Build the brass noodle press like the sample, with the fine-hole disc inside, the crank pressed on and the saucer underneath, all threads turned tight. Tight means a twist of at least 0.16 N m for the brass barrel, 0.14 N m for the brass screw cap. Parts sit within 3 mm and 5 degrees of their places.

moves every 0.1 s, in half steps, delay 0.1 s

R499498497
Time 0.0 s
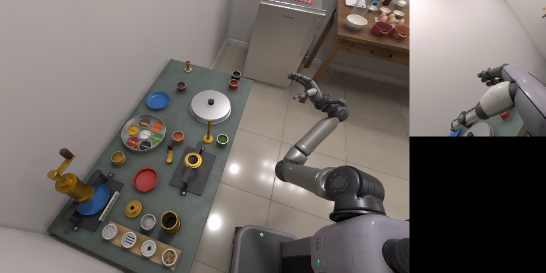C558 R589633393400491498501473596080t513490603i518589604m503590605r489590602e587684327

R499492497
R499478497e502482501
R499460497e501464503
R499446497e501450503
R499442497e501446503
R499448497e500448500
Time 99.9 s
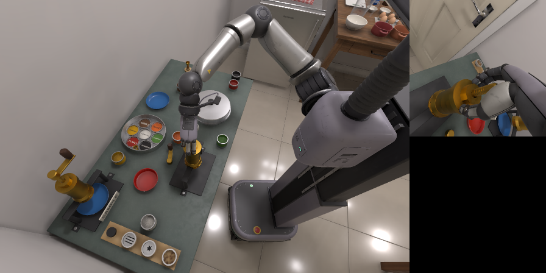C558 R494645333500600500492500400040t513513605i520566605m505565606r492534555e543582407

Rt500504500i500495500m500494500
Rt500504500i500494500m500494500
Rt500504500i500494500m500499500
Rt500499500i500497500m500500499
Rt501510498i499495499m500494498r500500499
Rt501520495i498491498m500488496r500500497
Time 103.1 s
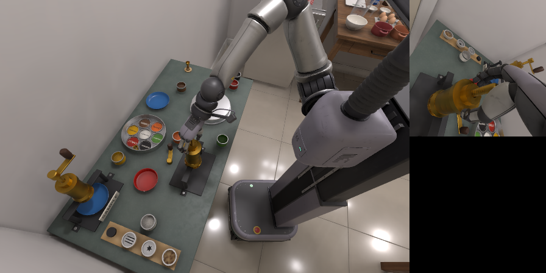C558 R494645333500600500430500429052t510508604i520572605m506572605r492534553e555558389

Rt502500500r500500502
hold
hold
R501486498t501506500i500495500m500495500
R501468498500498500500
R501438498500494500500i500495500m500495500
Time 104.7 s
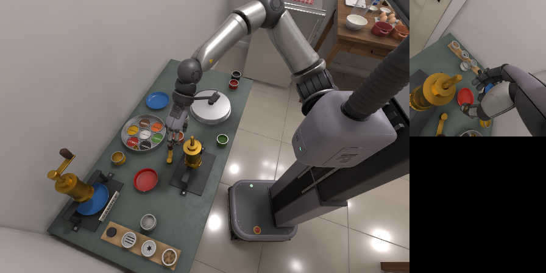C558 R483638336500600500458500409036t513515604i520564605m505564605r492534556e548571402

R439644520500452500500
R447648516499450502500
R455648513499452502500e446642461
R467640509499462502500
R478626509500474500500
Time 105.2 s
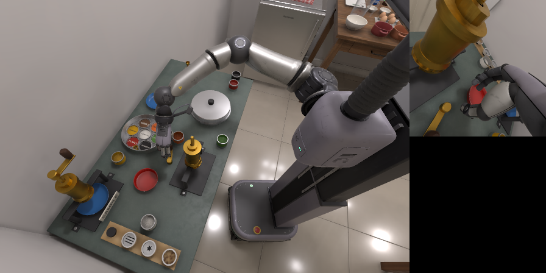C558 R469672340500600500496500400036t513515604i520564605m505564605r492534556e530607398

R489594507500486500500
R495562502
R500532500
R501512496501498503500
hold
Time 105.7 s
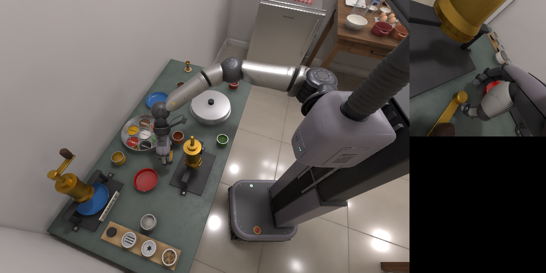C558 R468686341500600500502500400036t513515604i520564605m505564605r492534556e528617393

hold
R503498499500500500500
hold
R503502499
R501508496
R501520496
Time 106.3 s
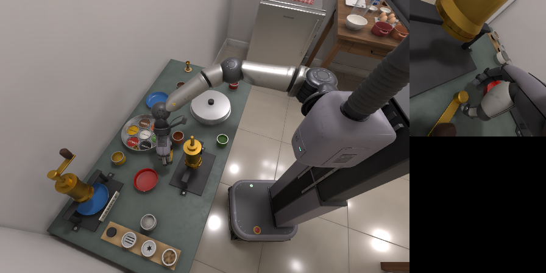C558 R468686341500600500503500400036t513515604i520564605m505564605r492534556e527618393

R501530496
R503534497
R503530497
R503520497
hold
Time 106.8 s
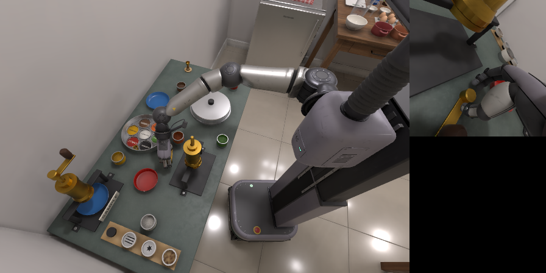C558 R468693341500600500503500400036t513515604i520564605m505564605r492534556e527622391

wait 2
Rt500504500i500496500m500497500
Ri500495500m500496500
Rm500496500
Rt500503500i500495500m500496500
Rt500503500i500496500m500496500
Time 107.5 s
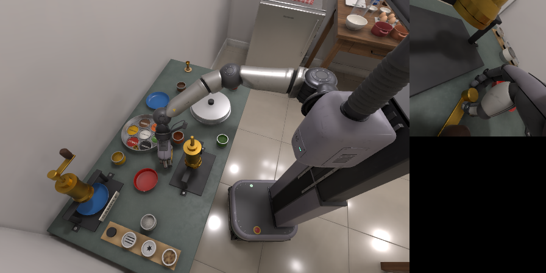C558 R468693341500600500503500400029t513518604i520559605m505560605r492534556e527622391

Ri500496500m500496500
Rt500503500i500495500m500496500
Ri500495500m500496500
Rt500503500i500495500m500496500
Rt500498501i500501500m500496501
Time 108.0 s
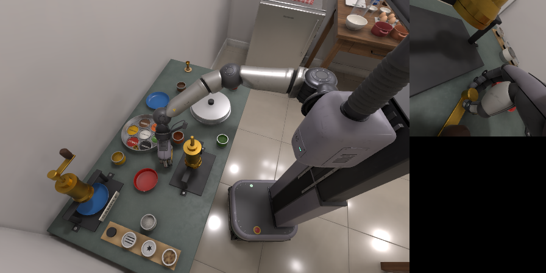C558 R468693341500600500503500400020t513521604i520554606m505554605r492534556e527622391

Rt499500500i500499499m501500500
Rt500506499i499496499m500499499r500500499
Rt501512497i499494498m500497498r500500497
Rt501509498i499495499m500497499
Rt501509498m500496499
Ri499495499r500500498
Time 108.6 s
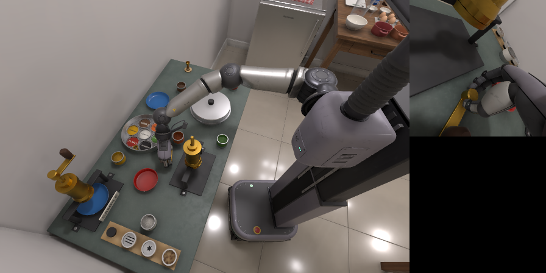C558 R468693341500600500503500400018t513522604i520552605m505553605r492534553e527622391

Rt501509498m500496498r500500498
Rt501510498r500500498
Ri499494498r500500498
Rr500500498
Rr500500498
R501494498t501511497r500501498
R501482498
R503460499500502500500t501512497
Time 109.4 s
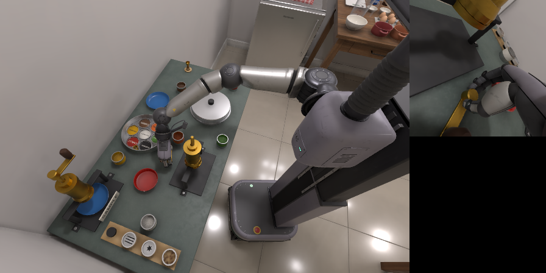C558 R468692341500600500503500400018t513522604i520552605m505553605r492534548e527621391

R503432499m499496498r500501499
R507402498500506500500
R513376494500510500500t501513496i499494498m500495498r500501499
R521362491500516500500r500501499
R530356490500522500500m500496499
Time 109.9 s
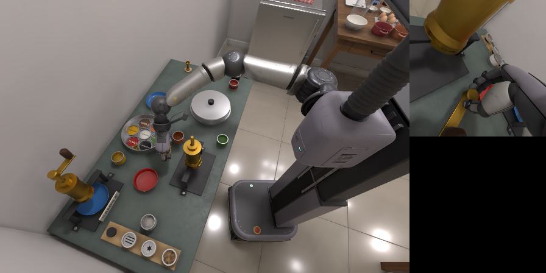C558 R469672340500600500497500400017t513522604i520552605m505553604r492536547e529608398

R539356487500524500500
R546358485500526500500
R554362482500526500500
R562364478501526498500
R569372477501524498500
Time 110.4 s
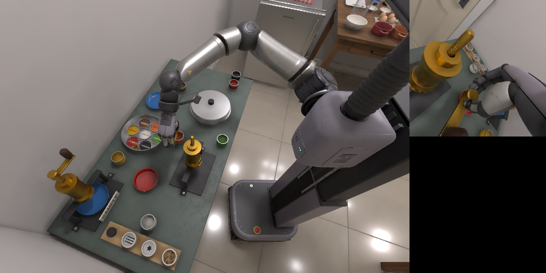C558 R479642337500600500478500402017t513523604i520552605m505553605r492536547e539588406

R573382476501522498500
R571406477500518500500
R563434479
R549466484500506500500
R532494489
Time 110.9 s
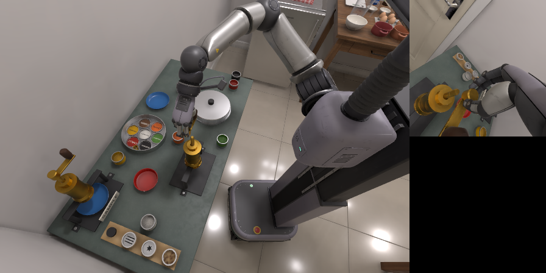C558 R492624333500600500467500406017t513523604i520552605m505553605r492536547e549576409

R516510491
hold
R503504497501500498500
hold
hold
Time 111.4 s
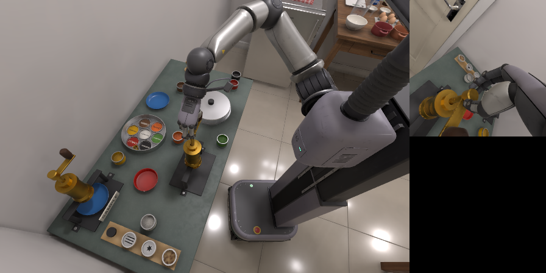C558 R494625332500600500466500406017t513523604i520552605m505553605r492536547e550575409

hold
R501502496503502497500
R500506496507504494500
R500510496507506492500
R500514496507506494500
R501516496506504496500
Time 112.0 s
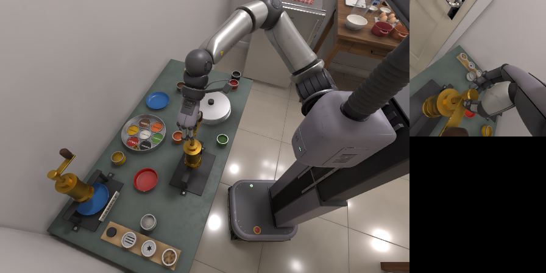C558 R494627332504600503464504407017t513523604i520552605m505553605r492536547e549575407

R501518496
R503516497
R503514497
R503508499500500500500
R501504498
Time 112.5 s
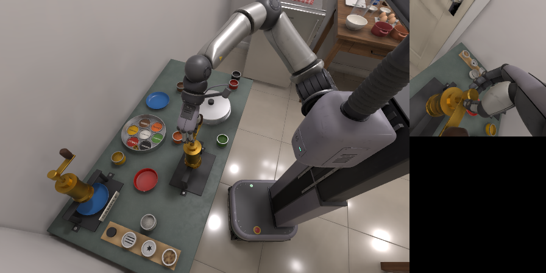C558 R494630332505600504463506407017t513523604i520552605m505553605r492536547e548575407

hold
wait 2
R503504499
R503512499
R503518499
R503524499
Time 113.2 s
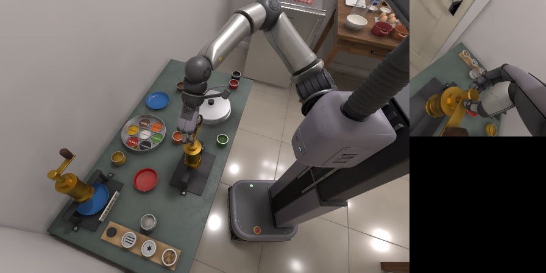C558 R494631332505600504463505407017t512523604i520552605m505553605r492536547e548575407

R501530498
R501532498
R501530498
hold
R500522500
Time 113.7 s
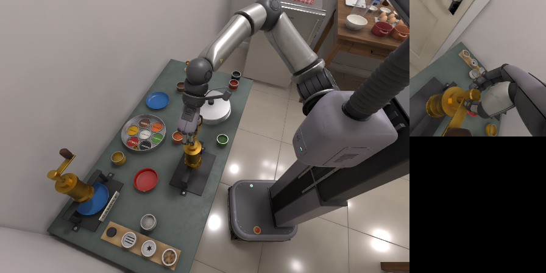C558 R495632332504600504462505407017t512523603i520552605m505553604r492536547e547575407

R500512500
R500500500
R500488500
R500478500
R503472499
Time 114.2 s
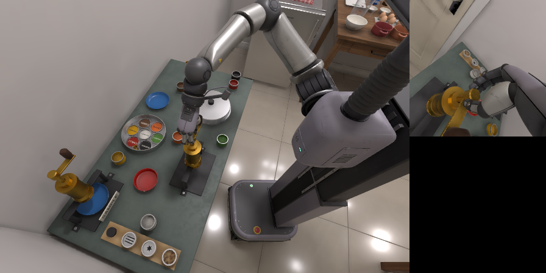C558 R494631332506600505463506407017t512523604i520552605m505553605r492536547e548575407

hold
Rt501512497i499493498m500494498
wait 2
R501496498
hold
R501498496503500499500
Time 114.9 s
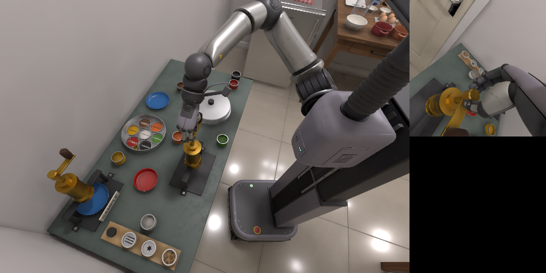C558 R494629332505600504463506407017t512523604i520552605m505553605r492536547e548574407

R500500494510500497500
R498504493514502497500
R498508493517502496500
R500508494515502495500
R501508496
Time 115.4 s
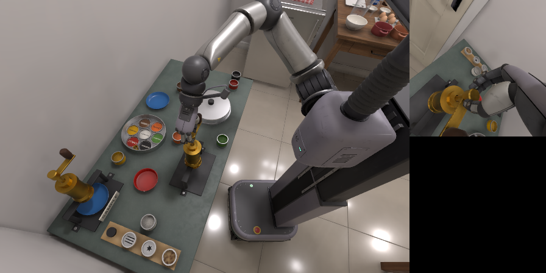C558 R494630332508599513462515409017t512522604i520552605m505553605r492536547e546573402

R501506496
hold
hold
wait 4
R504496500
hold
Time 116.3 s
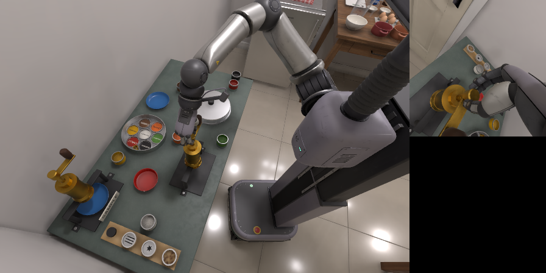C558 R494631331509599514462516409017t512522604i520552605m505553605r492536547e546573401

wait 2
R503498497500500500500t501510498i499495499m500496499
Rt500503499i500498499m500499499
Rt500499500i500501500m500501500
Rt500498500i500502500m500502500
Rt500497500i500504500m500504500
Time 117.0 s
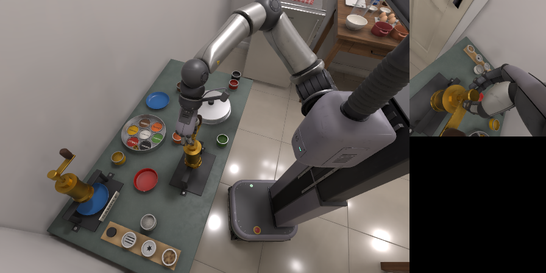C558 R494631332509599514462516409021t512520604i520553605m505554605r492536547e546573402

Rt500496500i500505500m500505500
Rt500491500i500512500m500510500r500499504
hold
Rt501496500r500500505
Rr500499505
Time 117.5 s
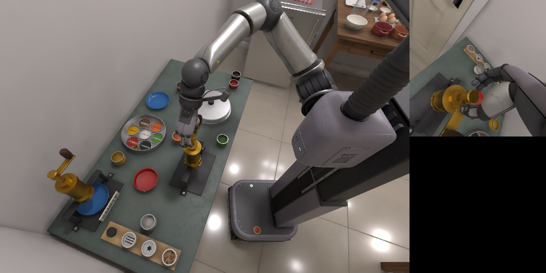C558 R494631331509599514462516409040t512512604i520565605m505564605r492535550e546572402

hold
Rt500501500m501501500r500499503
Rr500499502
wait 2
R501488498t500508500i500492500m500492500
R501474498t500512500i500488500m500488500
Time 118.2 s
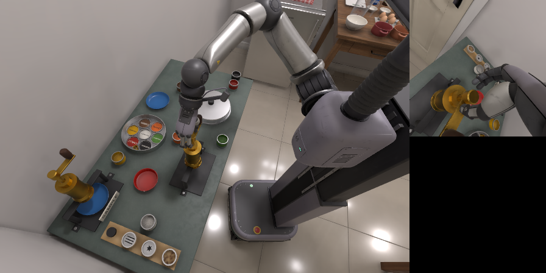C558 R494631331509599514462516409040t513513604i520566605m506566605r492534555e546572401

R501452498i500488500m500488500
R497442501t500502500i500499500m500499500
R483452511500498500500t500506499i500497499m499498499r500500499
R465474525499494502500t500503500i500498500m500498500r500500501
R442506546500486504500r500500501
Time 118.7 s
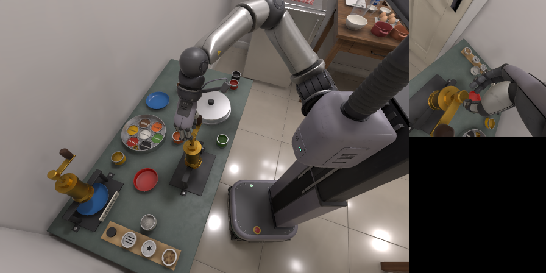C558 R492622333509599514463516409018t513524604i520555605m505556605r492534555e547571401

R425532568499474508500i500499500m500499500r500500501
R418552587502458511500t500507498i499496499m500496499r500500498
R421566596503444516500t500501500i500498500m500499500r500500499
R430574602506434519500t500506498i500496499m500497499r500500498
R436580606509428521500t500497501i501501501m500501501r500500501
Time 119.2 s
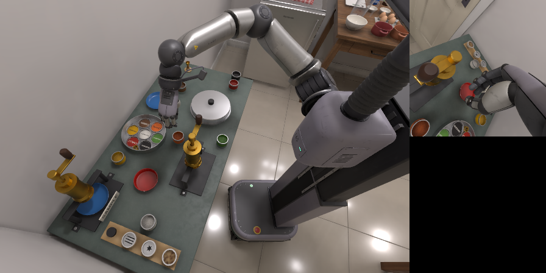C558 R476631349498599515488515402009t513529603i519551605m505551605r492534555e540584405

R446582608514426520500i500502500
R454584611516426519500
R462584612520428520500i500501500
R468586614523428519500
R478588616527428519500
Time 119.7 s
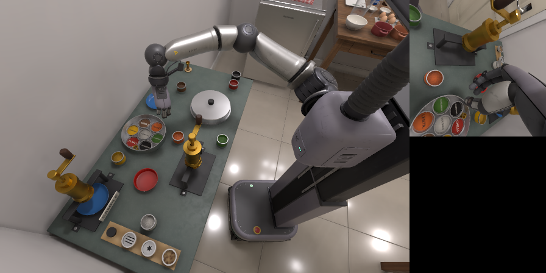C558 R465647371477596517532524408012t513527604i520552605m505552605r492534556e535595405

R484588616529430519500
R490590616532432518500
R496590618534434517500
R502592618537438516500
R506590614533446515500
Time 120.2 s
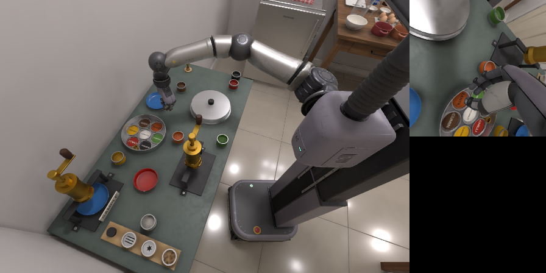C558 R461668399453586519569549447012t513527604i520552605m505552605r492534556e535605408

R509584602525460512500
R509576585519474507500
R506558558
R502542535
R499522515
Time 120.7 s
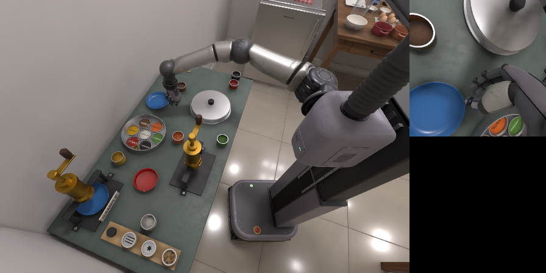C558 R462685419444580520575560473012t513527604i520552605m505552605r492534556e537612412

hold
R500500500
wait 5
R501496498
hold
hold
hold
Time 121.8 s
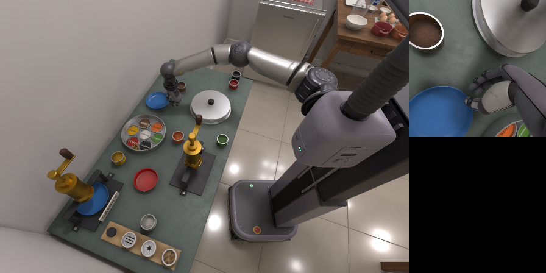C558 R461687420444580520575560473012t513527604i520552605m505552605r492534556e536614411

R501504498
R498510499
R493520502
R490526503
R490526503
R493520502
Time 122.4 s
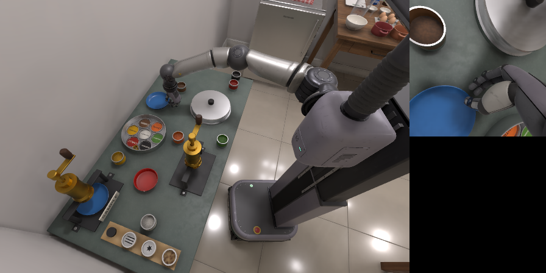C558 R460691421444580520575560473012t513527604i520552605m505552605r492534556e534618408

R496512500
hold
hold
hold
hold
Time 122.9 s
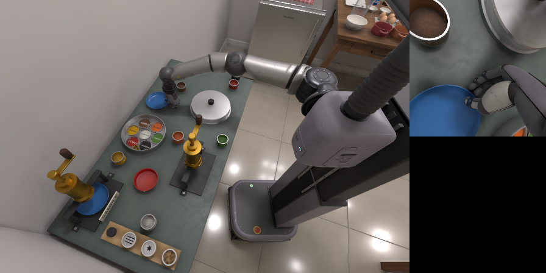C558 R459693421444580520575560473012t513527604i520552605m505552605r492534556e533620406

hold
Rt500504500i500496500m500496500
Ri500495500m500495500
Rt500505500i500495500m500495500
Rt500504500i500494500m500495500
Rt500504500i500495500m500495500
Rt500501500m500499500
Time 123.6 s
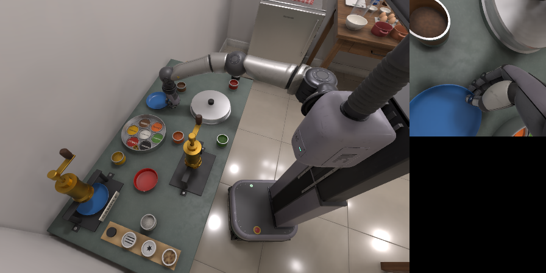C558 R459693421444580520575560473002t513531605i520545606m506546606r492534556e533620406

Rt500506498i499498499m500498498r500500499
Rt501512496i498497498m499496497r500500497
Rt502515494i498495497m499494496
hold
Ri499493497m500493497r500500498
Rr500500498
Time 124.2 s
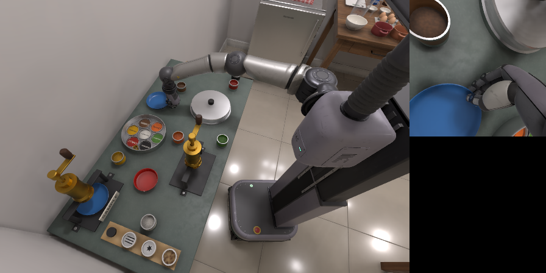C558 R459693421444580520575560473000t513533604i519545605m505545605r492534553e533620406

Rt501513495r500500498
Rr500500498
hold
R503490499r500500498
R503480499
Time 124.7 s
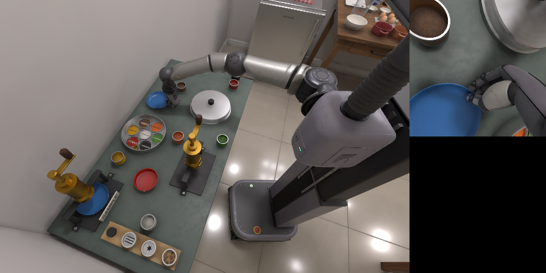C558 R459693421444580520575560473000t513533604i520545605m506545605r492534550e533620406

R504464495
R508448490r500501499
R520438475
R541436454502498501500
R565440430500496500500
